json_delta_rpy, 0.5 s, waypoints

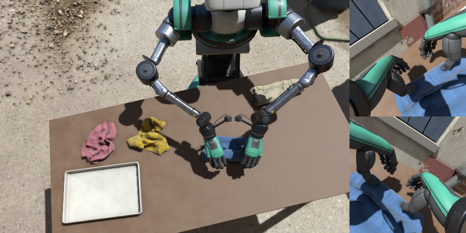R 636 -39 857, 18 24 -95, 96 19 22, 50, tips 15 14 124, 21 79 125, 4 80 125, -13 79 121, -28 82 109. L 636 57 860, 18 -24 -96, -96 16 -22, 49, tips 16 -16 124, 21 -80 125, 4 -80 125, -13 -80 122, -27 -82 109. Base. Camera 1014 -164 2154, -42 -7 -91, 0 100 -7

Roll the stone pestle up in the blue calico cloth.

{"right": {"position": {"x": 12.7, "y": 0.9, "z": -0.9}, "rotation": {"roll": 0.0, "pitch": -2.2, "yaw": 0.0}, "thumb": {"thumb_x": 0.0, "thumb_y": 0.8, "thumb_z": 1.0}, "index": {"index_x": 0.0, "index_y": -0.1, "index_z": 0.0}, "middle": {"middle_x": 0.0, "middle_y": 0.2, "middle_z": 0.0}, "ring": {"ring_x": 0.0, "ring_y": 0.1, "ring_z": 0.0}, "little": {"little_x": 0.1, "little_y": 0.1, "little_z": 0.0}}, "left": {"position": {"x": 12.5, "y": -0.2, "z": -0.7}, "rotation": {"roll": 0.0, "pitch": -1.8, "yaw": -0.5}, "grip": 0.53, "thumb": {"thumb_x": -0.4, "thumb_y": 1.1, "thumb_z": 0.2}, "index": {"index_x": 0.0, "index_y": 0.2, "index_z": 0.0}, "middle": {"middle_x": 0.1, "middle_y": 0.0, "middle_z": -0.2}, "ring": {"ring_x": 0.0, "ring_y": -0.2, "ring_z": 0.0}, "little": {"little_x": 0.0, "little_y": -0.2, "little_z": 0.0}}}
